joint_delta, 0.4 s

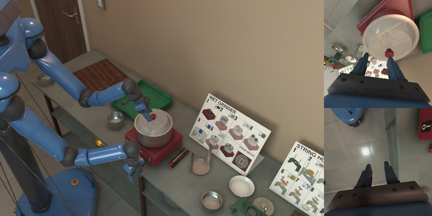R joints 6 24 88 0 -111 41, 568 -268 918, 0 0 -100, 73 68 0, 36. L joints -24 38 91 -10 -107 19, 649 7 1081, 41 0 -91, 0 100 0, 54. Torso joints 712. Base. Camera 656 -1190 2278, 4 72 -69, 100 -5 0

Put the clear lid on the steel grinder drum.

R499500500500500500500 L444513489477489544540 B500500500
